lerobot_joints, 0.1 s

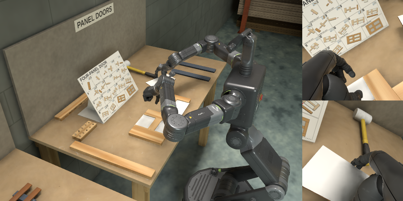R joints 101 33 -99 99 57 -85 96, 560 -151 77, 2 2 -100, 90 -44 1, 87, tips 15 -3 125, 24 99 126, 7 98 126, -10 43 56, -22 41 51. L joints 98 63 -83 124 71 -68 63, 458 185 144, 0 -22 -98, -99 10 -2, 17, tips 15 -24 124, 15 -69 125, 6 -43 74, -10 -41 66, -22 -39 59. Torso joints 270. Base. Camera -138 1437 1100, 36 -74 -57, -90 -44 1
{"right_j1.pos": 100.8, "right_j2.pos": 33.4, "right_j3.pos": -99.3, "right_j4.pos": 99.5, "right_j5.pos": 57.2, "right_j6.pos": -84.8, "right_j7.pos": 96.0, "right_grip.pos": 90, "right_thumb_x.pos": 15.3, "right_thumb_y.pos": -3.0, "right_thumb_z.pos": 125.0, "right_index_x.pos": 23.9, "right_index_y.pos": 99.3, "right_index_z.pos": 126.4, "right_middle_x.pos": 6.5, "right_middle_y.pos": 98.5, "right_middle_z.pos": 125.5, "right_ring_x.pos": -10.4, "right_ring_y.pos": 43.2, "right_ring_z.pos": 55.7, "right_little_x.pos": -21.9, "right_little_y.pos": 41.4, "right_little_z.pos": 51.1, "left_j1.pos": 97.9, "left_j2.pos": 62.7, "left_j3.pos": -82.7, "left_j4.pos": 123.6, "left_j5.pos": 71.3, "left_j6.pos": -68.0, "left_j7.pos": 63.3, "left_grip.pos": 17, "left_thumb_x.pos": 14.6, "left_thumb_y.pos": -24.4, "left_thumb_z.pos": 124.2, "left_index_x.pos": 15.2, "left_index_y.pos": -69.1, "left_index_z.pos": 124.9, "left_middle_x.pos": 5.8, "left_middle_y.pos": -43.0, "left_middle_z.pos": 73.9, "left_ring_x.pos": -9.7, "left_ring_y.pos": -40.6, "left_ring_z.pos": 65.5, "left_little_x.pos": -21.7, "left_little_y.pos": -38.9, "left_little_z.pos": 59.2, "t1.pos": 269.7, "forward.pos": 0.0, "left.pos": 0.0, "turn_left.pos": 0.0}

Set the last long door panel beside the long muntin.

{"right_j1.pos": 99.4, "right_j2.pos": 27.5, "right_j3.pos": -97.8, "right_j4.pos": 96.6, "right_j5.pos": 56.5, "right_j6.pos": -81.7, "right_j7.pos": 91.7, "right_grip.pos": 75, "right_thumb_x.pos": 15.3, "right_thumb_y.pos": 9.2, "right_thumb_z.pos": 126.9, "right_index_x.pos": 23.7, "right_index_y.pos": 94.7, "right_index_z.pos": 127.9, "right_middle_x.pos": 6.4, "right_middle_y.pos": 89.7, "right_middle_z.pos": 125.6, "right_ring_x.pos": -10.6, "right_ring_y.pos": 43.5, "right_ring_z.pos": 55.4, "right_little_x.pos": -21.4, "right_little_y.pos": 41.3, "right_little_z.pos": 51.2, "left_j1.pos": 97.9, "left_j2.pos": 62.7, "left_j3.pos": -82.7, "left_j4.pos": 123.6, "left_j5.pos": 71.3, "left_j6.pos": -68.0, "left_j7.pos": 63.3, "left_grip.pos": 17, "left_thumb_x.pos": 14.7, "left_thumb_y.pos": -24.2, "left_thumb_z.pos": 124.3, "left_index_x.pos": 15.1, "left_index_y.pos": -68.9, "left_index_z.pos": 124.8, "left_middle_x.pos": 5.7, "left_middle_y.pos": -43.2, "left_middle_z.pos": 74.2, "left_ring_x.pos": -9.7, "left_ring_y.pos": -40.6, "left_ring_z.pos": 65.6, "left_little_x.pos": -21.4, "left_little_y.pos": -38.9, "left_little_z.pos": 59.1, "t1.pos": 269.6, "forward.pos": 0.0, "left.pos": 0.0, "turn_left.pos": 0.0}
